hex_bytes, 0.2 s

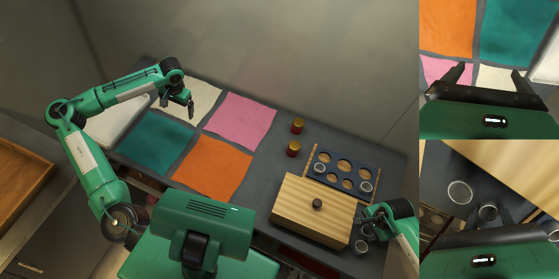R 545 1099 327, 0 100 1, -29 -1 96, 45. L -133 945 756, 0 100 0, -88 0 48, 110. Base. Camera 1132, -1 84 55, 100 1 0

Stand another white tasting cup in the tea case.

800800800805807800A6F800800800800800800000800800800
